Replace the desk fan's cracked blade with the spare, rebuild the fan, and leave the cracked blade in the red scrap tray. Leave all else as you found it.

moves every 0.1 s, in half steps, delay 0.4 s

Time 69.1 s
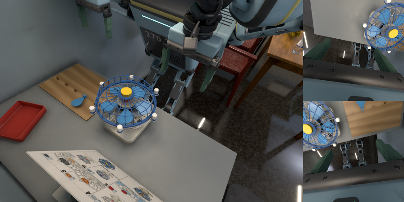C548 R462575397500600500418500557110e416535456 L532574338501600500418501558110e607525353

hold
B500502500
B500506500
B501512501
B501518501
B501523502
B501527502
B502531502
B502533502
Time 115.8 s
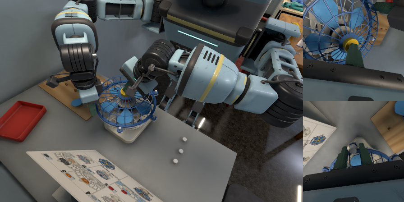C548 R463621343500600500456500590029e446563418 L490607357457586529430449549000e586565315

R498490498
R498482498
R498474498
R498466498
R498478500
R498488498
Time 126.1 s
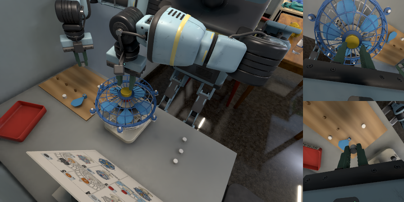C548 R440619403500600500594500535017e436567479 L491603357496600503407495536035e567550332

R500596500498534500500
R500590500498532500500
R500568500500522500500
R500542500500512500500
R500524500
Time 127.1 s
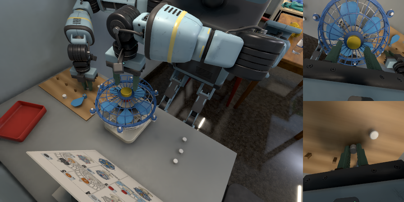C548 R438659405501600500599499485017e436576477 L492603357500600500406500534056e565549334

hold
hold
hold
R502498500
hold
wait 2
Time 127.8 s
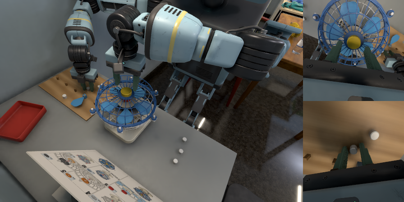C548 R438660405501600500599499485030e436576476 L492603357500600500406500534056e565549334

L498514500
L498528500
L498532500
L500526498
L502522500
L500518500
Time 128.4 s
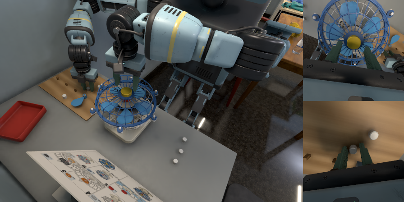C548 R438659405501600500599499485030e436576477 L491604357500600500406500534056e565549334

L500510500
hold
L500500500
L500500500500500500460
L500500500500500500460
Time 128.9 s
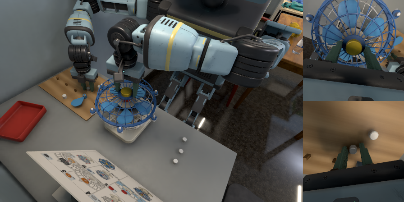C548 R438659405501600500599499485030e436576477 L491611357500600500406500534056e565553333

L500500500500500500460
L500500500500500500461
hold
L500492500
L500484500
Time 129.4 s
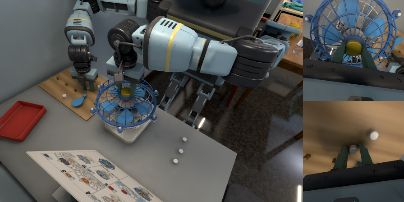C548 R438659405501600500599499485030e436576477 L491611357500600500406500534039e565553333

L500480500
L500480500
L500480500
L500482500
hold
L500496500
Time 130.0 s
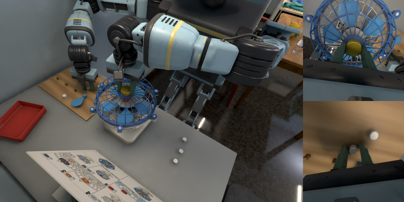C548 R438659405501600500599499485030e436576477 L491609357500600500406500534038e565552333

hold
hold
hold
R500478500500506500500 L504482498e504486502
R500452500500514500500 L513464492e514472498
R502422500500524500500 L542462477
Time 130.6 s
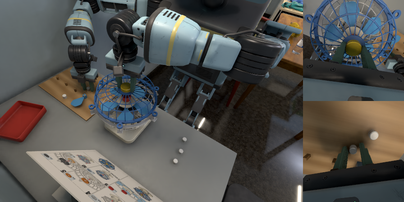C548 R438659405501600500599499485030e436576477 L491605357500600500406500534038e565551334

R502400500500532500500 L570472462
R502390498500536500500 L585482450
R504390498500538500500 L591494450
R509398493500538500500 L591500450e589496452
R518406484500538500503 L589500450e590496460
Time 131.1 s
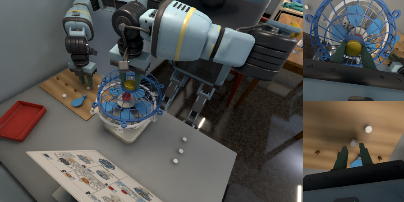C548 R438647405501600500596499472030e436574479 L497599353500600500406500534038e569547332

R531420472500538500500e496466468 L589498450e593498465
R540434463500538500500 L591500450
R551448454500538500500 L591500450
R562464445500538498504 L589500450
R573478435500536498500 L589500450e595512487
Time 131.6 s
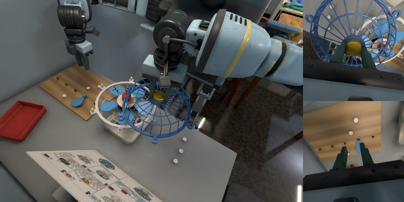C548 R441619403500600499580500440033e437568481 L521598340499600500406499534038e593545318

R581490431500536500503 L591500450e596508495
R585496428500536500500e509468404 L589498450
R584498426500536498500e515472402 L583498452
R584500426500536498500e521474403 L564500463
R585502428500536500505 L542500475
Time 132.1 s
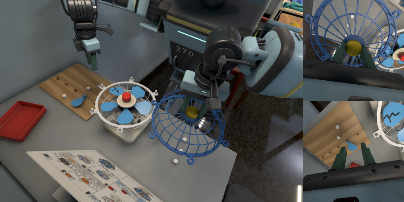C548 R457609388500600500555500416040e435560465 L546598326500600500406500534038e619548311

R583502428498536500500 L521500488
R579500431498534500500
R564500447500526498500
R544500463500524498500
R520500482498544500500e516486480
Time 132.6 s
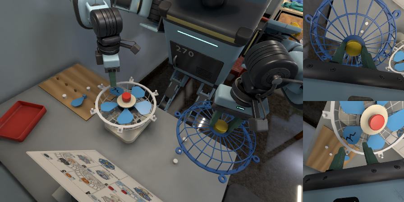C548 R480609369500600500524500403045e440552438 L563598316500600501406500534038e639551312

R506500495498566500500e508482497
R500500500500568500500
R498500500500558500500
R498500500500534500500
hold
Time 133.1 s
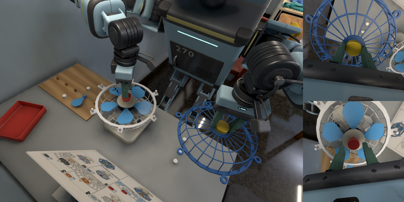C548 R492609358500600500489500401045e448549421 L563598316500600501406500534038e640551312

hold
R500514500
R500528500500500498500
R500534500
R498530500
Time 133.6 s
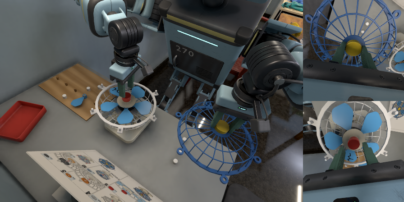C548 R492608358500600500456500410045e449547421 L563598316500600501406500534038e640551312

R500526500
R500522500
R500512500
R500504500
hold
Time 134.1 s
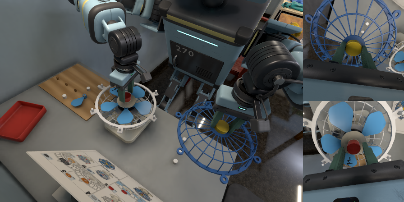C548 R492616358500600500456500410045e448550421 L563598316500600501406500534038e640551312

R500500500500500500460
R500500500500500500460
R500500500500500500460
hold
R500500502500478500500
R500500502500442500500
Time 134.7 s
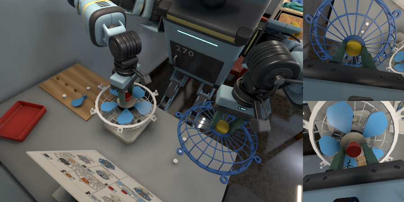C548 R492618358500600500456500410041e448552420 L563598316500600501406500534038e640551312

R500500502500412500500e500506498
R500500502500396500500
R500500502500388502500
R500500502500386502500
R500500502500388500500
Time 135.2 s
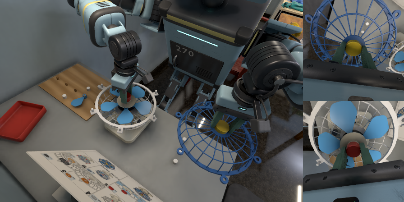C548 R492618358501600500474500403032e448553420 L563598316500600501406500534038e640551312

R500500502500388500500e498508500
R500500502500388502500
R500500502500388502500
R500500502500388502500
R500500502502388502500
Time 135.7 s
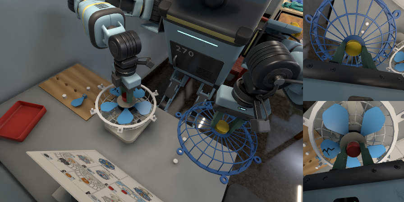C548 R492618358501600500568500427032e447556420 L563598316500600501406500534038e640551312

R500500502500388502500e502506496
R500500502500388502500
R500500502500388502500
R500500502500388502500
R500500502500388502500e500506498
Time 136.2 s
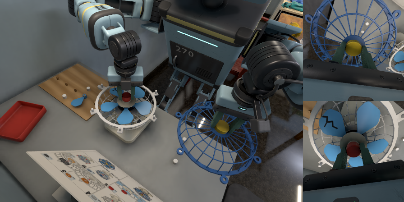C548 R492618358501600500598499522032e446560420 L563598316500600501406500534038e640551312

R500500502500388502500
R500500502500388502500
R500500502500388502500e500502500
R500500502500388502500
R500500502500388500500
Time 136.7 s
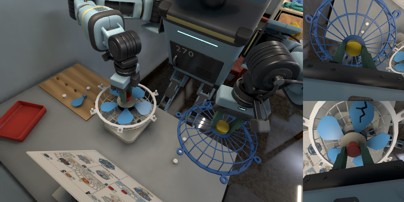C548 R492617358501600500530499595032e446562419 L563598316500600501406500534038e640552312

R500500502500388500500
R500500502500388500500
R500500502500388500500
R500500502500388500500e498500502
R500500502500396500500
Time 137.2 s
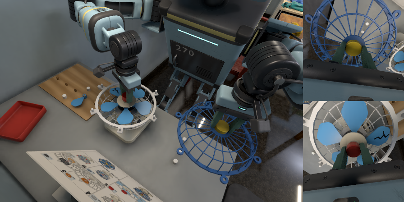C548 R492617358500600500433500574032e446564419 L563598316500600501406500534038e640551312

R500500502500412500500
R500500502500438500510
R500500502500470500508
hold
hold
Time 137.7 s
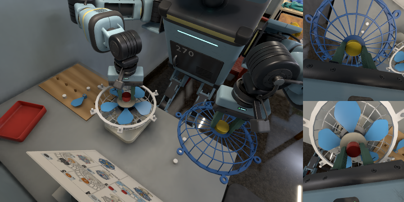C548 R492617358500600500402500482032e445566419 L563598316500600501406500534038e640551312

hold
hold
R500500500500548500500
R500500500500594500500
R500500500500610500500e500488502
R500500500500610498500
